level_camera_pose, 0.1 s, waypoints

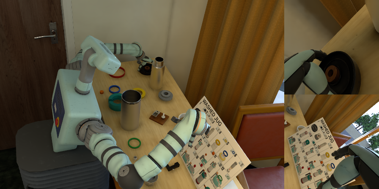R 292 943 812, 0 100 0, 69 1 72, 81, tips 13 -10 103, 18 89 104, 3 90 105. L 127 1276 1688, 0 100 1, -91 0 -41, 81, tips 12 21 97, 18 -100 98, 3 -99 100. Base. Camera 1290, 5 67 74, 100 -7 0
R573736453500600500569501572081t500500500i500500500m500500500 L532819672500600501409500459081t500500500i500500500m500500500 B500500500

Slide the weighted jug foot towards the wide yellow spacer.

R573736453500600500569500573081 L519819655500600501408500460080t501493503i499515505m501512502
